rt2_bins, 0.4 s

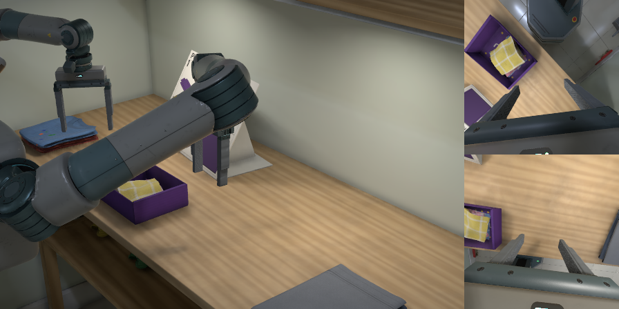R 543 -161 978, -5 0 -100, 0 -100 0, 90. L 450 291 989, 0 -1 -100, -81 58 -1, 116. Base. Camera -372 -1507 1754, 54 74 -41, 80 -60 -3

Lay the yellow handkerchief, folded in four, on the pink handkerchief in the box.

0 128 128 128 128 128 128 76 123 168 132 126 128 109 16 128 128 128
